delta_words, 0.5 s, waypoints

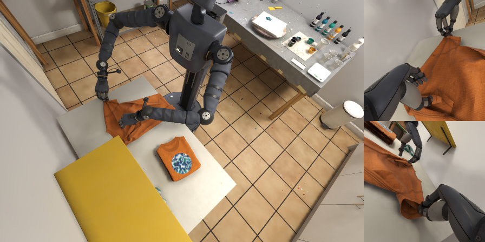R -384 997 636, -2 92 -38, 12 -38 -92, 0, tips 15 43 125, 22 48 125, 6 52 127, -13 47 122, -28 49 110. L -206 975 456, -11 99 -1, 99 11 -2, 39, tips 15 -20 125, 21 -74 125, 4 -74 125, -12 -74 122, -28 -77 110. Base. Camera 1040, 12 89 45, 99 -13 0

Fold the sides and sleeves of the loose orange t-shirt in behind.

R right 0t506540477i496479489m499485491r500500500l500500500 L right 24 down 9 cw 9 tipright 6 open 1t500500500i500499500m500500500r500500500l500500500 B500500500
